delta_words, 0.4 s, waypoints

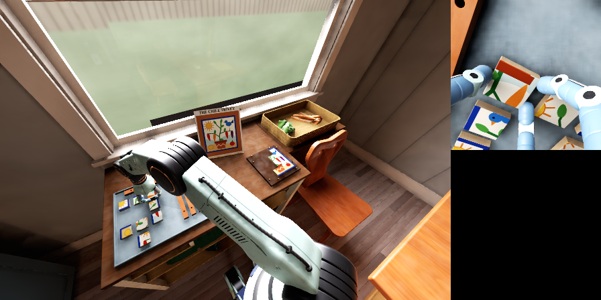R -363 695 353, 0 100 0, 46 0 -89, 44, tips 0 -47 146, 18 11 147, -18 11 148. Base. Camera 717, 0 72 69, 100 0 0

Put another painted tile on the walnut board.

R up 2 close 14t500504500i500497500m501497500 B500500500
